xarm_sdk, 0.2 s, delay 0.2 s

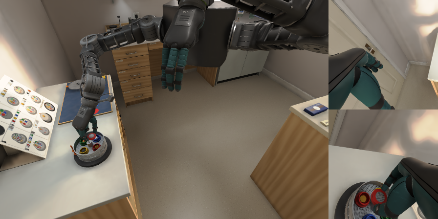R 583 -291 987, 1 -8 -100, 100 -5 1, 18, tips 15 23 125, 15 70 126, 6 44 68, -10 42 60. L 520 81 1330, 0 0 -100, -100 0 0, 96, tips 15 12 123, 21 -106 124, 4 -106 125, -13 -107 122. Base. Camera 868 211 1537, -67 -32 -67, -40 91 -4
right.set_servo_cartesian([582.6, -291.4, 987.3, 179.2, 4.3, 87.0])
right.set_gripper_position(161)
right.move_thumb(14.6, 23.5, 124.8)
right.move_index(14.6, 69.6, 125.7)
right.move_middle(6.4, 43.7, 68.0)
right.move_ring(-9.7, 41.6, 60.1)
left.set_servo_cartesian([519.9, 80.9, 1330.1, -180.0, 0.0, -90.0])
left.set_gripper_position(850)
left.move_thumb(15.1, 12.0, 123.1)
left.move_index(21.1, -105.7, 124.2)
left.move_middle(4.0, -106.2, 125.3)
left.move_ring(-12.5, -106.9, 121.5)
base.move(0.0, 0.0, 0.0)

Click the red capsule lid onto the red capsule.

right.set_servo_cartesian([593.0, -276.8, 947.4, 179.2, 4.9, 87.4])
right.set_gripper_position(33)
right.move_thumb(15.0, 31.2, 123.4)
right.move_index(15.8, 64.3, 124.8)
right.move_middle(6.3, 43.7, 68.5)
left.set_servo_cartesian([519.7, 80.8, 1329.9, -180.0, 0.0, -90.0])
base.move(0.0, 0.1, 0.0)
